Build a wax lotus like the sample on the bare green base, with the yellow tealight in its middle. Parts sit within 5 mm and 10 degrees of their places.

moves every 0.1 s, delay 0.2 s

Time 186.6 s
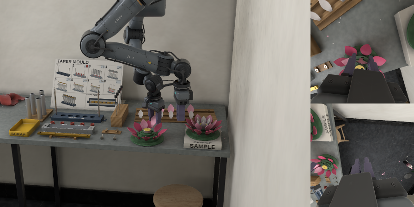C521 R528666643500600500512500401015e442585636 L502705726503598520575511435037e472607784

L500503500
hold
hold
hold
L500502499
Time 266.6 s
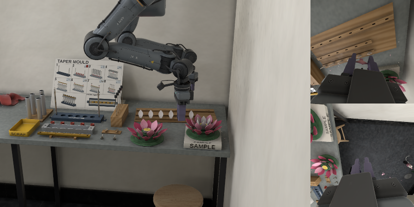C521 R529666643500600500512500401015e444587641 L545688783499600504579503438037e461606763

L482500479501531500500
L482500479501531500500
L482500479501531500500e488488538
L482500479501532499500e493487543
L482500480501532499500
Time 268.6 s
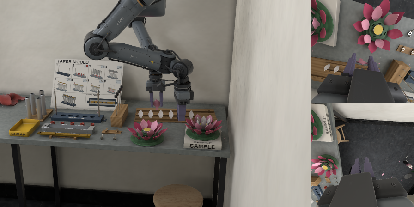C521 R529666643500600500512500401015e444587640 L503688737504599488402506520037e474589818

L477500480497540500500
L477500481498539501500
L477500481498539501500
L478500482498540501500
L480501484498539501500
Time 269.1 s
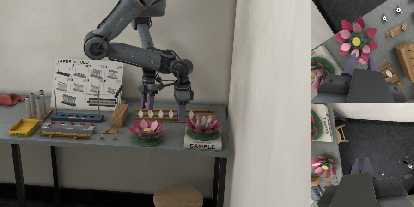C521 R529666643500600500512500401015e444587640 L490688726492599485443508582037e483594814

L482501486498538501500
L483503488498537502500
L488506491499530502500
L493509495500522501500
L496512498500512501500
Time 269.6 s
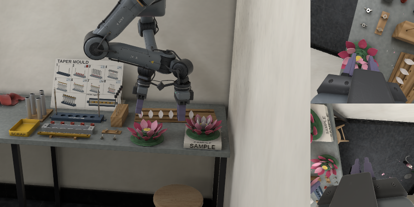C521 R529666643500600500512500401015e444587640 L481690719481598491508510599037e491601804

L498512500
L500507500500500500500
hold
hold
hold
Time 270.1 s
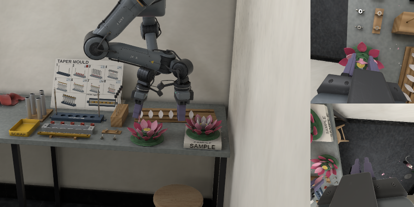C521 R529666643500600500512500401015e444587640 L480694719480598494519510598037e494602800

L500509501499500500500
L500518501498500500500
L501522500498500500500
L501523500498500500500
L500521500
L500516500
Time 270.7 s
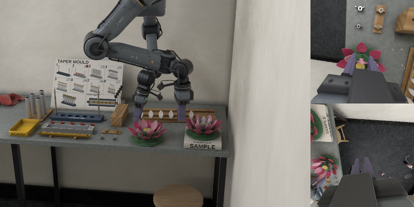C521 R529666643500600500512500401015e444587640 L480702719480598492519512597037e496603798

L500511499
L500507500
L499504500
L499502500
L501501500
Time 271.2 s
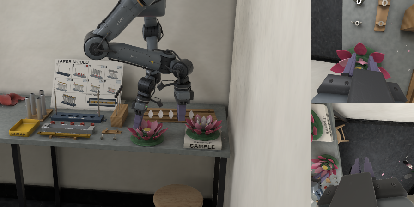C521 R529666643500600500512500401015e444587640 L480709719480597491519513597037e497604796

L502501500
hold
L501500500
L501500500501500499500
L501501501502500499500
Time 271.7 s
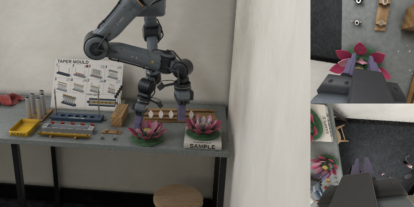C521 R529666643500600500512500401015e444587640 L481710719479597491519513597037e497604796

L500501501502500499500
L500501502502500499500
hold
hold
hold
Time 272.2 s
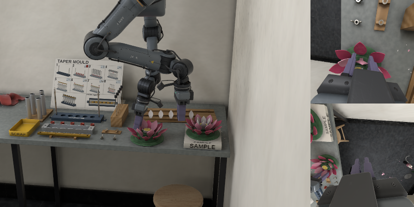C521 R529666643500600500512500401015e444587640 L481710719481598494519510598037e497604795

L499501500
L498501500500500499500
L498501500500500498500
L499501500500500497500
hold
hold
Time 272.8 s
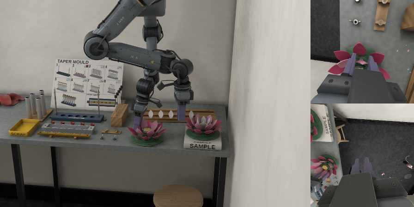C521 R529666643500600500512500401015e444587640 L480710719484598494520509598037e497604795

hold
L500502499502500496500
L498503499504499492500
L498503499504500492500
L499502499503500494500
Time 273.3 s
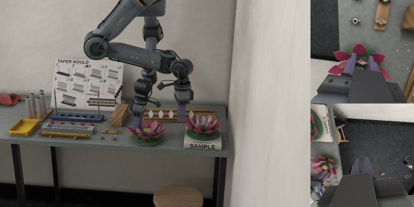C521 R529666643500600500512500401015e444587640 L480711719490599497520505598037e497605793

L500502499501500495500
L499502500500500496500
hold
hold
hold
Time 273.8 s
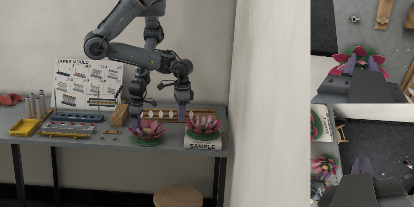C521 R529666643500600500512500401015e444587640 L479712719498600499520501598037e499605791

L500500500500500500510
L500500500500500500505
hold
hold
L500495500
L500487500
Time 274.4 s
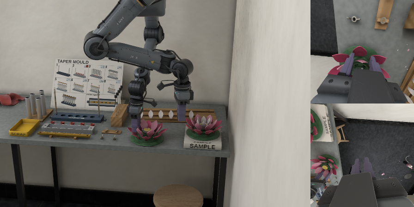C521 R529666643500600500512500401015e444587640 L479712719498600499520501598047e499605791

L501478502500499500500
L502472504500498500500
L502474511501489499500
L501483521502474498500
L499492529502462498500
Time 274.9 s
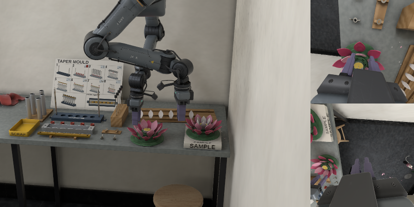C521 R529666643500600500512500401015e444587641 L480700721499600499512501599042e499602799

L499497533503455498500
L499499534504452498500
L498500533504452498500
L498500534504452499500
L498500533504452501500
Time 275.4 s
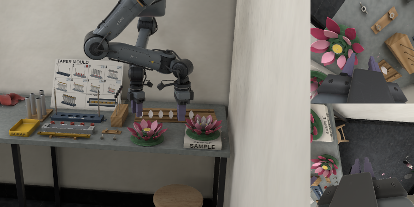C521 R529666643500600500512500401015e444587641 L479698738501600506434496575042e487596811

L499500533504453502500
L500501532504455503500
L502501532504456504500
L504500532504457505500
L506500531503458505500
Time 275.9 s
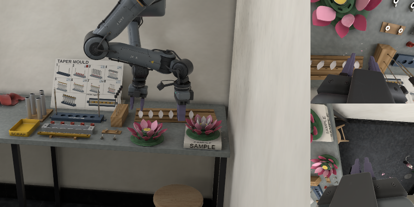C521 R529666643500600500512500401015e444587641 L479698756489599509401490496042e465586818

L507500530503459505500
L507501528503460506500
L508502525502460507500
L507503521501460507500
L507505518500459506500
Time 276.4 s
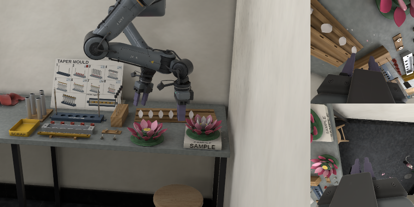C521 R529666643500600500512500401015e444587641 L482698772475597500434482427042e450583812

L506507514499461505500
L504509509499465504500
L502511505499475503500
L501512502500488501500
L501509501500497500500
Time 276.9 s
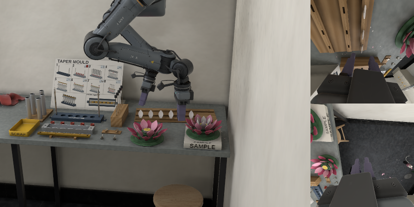C521 R529666643500600500512500401015e444587640 L484703778473594480495477403042e446587804

hold
L500501500
hold
hold
L499507498500500500471
L498514496
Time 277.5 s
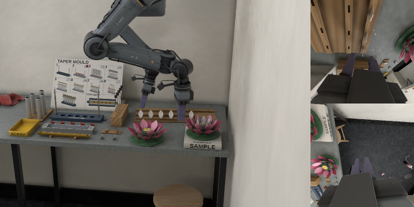C521 R529666643500600500512500401015e444587640 L484705779474594479497477403042e446588803

L497516495
L497515497
L497512498
L498508498
L500504499
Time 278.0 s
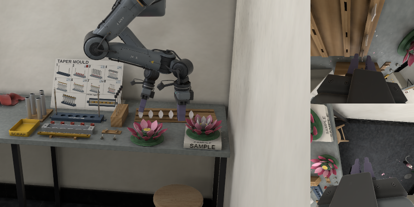C521 R529666643500600500512500401015e444587640 L482712777473594479497477403013e449591800

hold
hold
hold
L499500500500500500487
hold
hold
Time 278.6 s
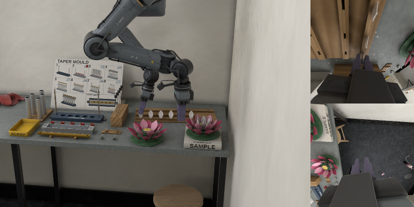C521 R529666643500600500512500401015e444587640 L482714776474594479497477403013e449592800

hold
hold
hold
L500495501
L500487500
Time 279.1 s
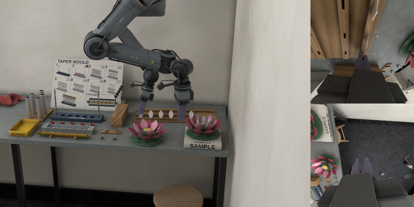C521 R529666643500600500512500401015e444587640 L482714776474594479497477403004e449591800

L500477500
L500468500500501500500
L501461495501510500500
L504457487502523499500e495489510
L509466474503535498500
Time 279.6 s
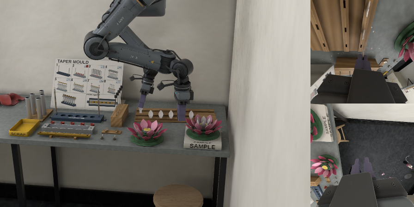C521 R529666643500600500512500401015e444587641 L482699776473594481491478403004e444585804

L514483462503542497500
L517495454503546496500
L517499450503546495500
L515499450501545495500
L513500450500545496500
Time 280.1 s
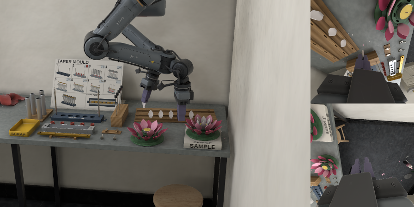C521 R529666643500600500512500401015e444587641 L491690752477597511419487443004e456592804

L510500449499544497500
L507500447498544497500
L506500449496545497500
L506500454496544498500
L505500460496541498500
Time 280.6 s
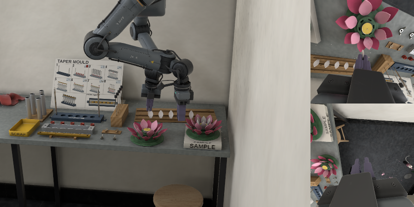C521 R529666643500600500512500401015e444587640 L496690727496598520402493517004e487604796

L505500466496537499500e542505470
L505503477498526499500
L502508489499512500500
L498509497
L500505500
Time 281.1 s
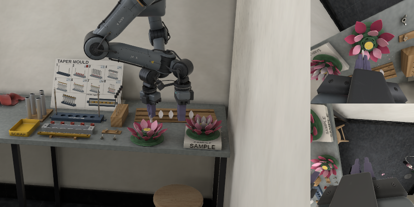C521 R529666643500600500512500401015e444587640 L499692712509599514426497567004e507607782

hold
L500500500500500500500
hold
L500503500
L502510500
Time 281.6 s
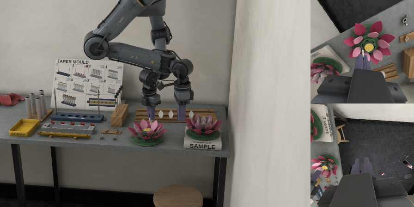C521 R529666643500600500512500401015e444587640 L499693712508599514426497567004e508606781

L502516500
L501518499
L500517499
L500514500
L500510500
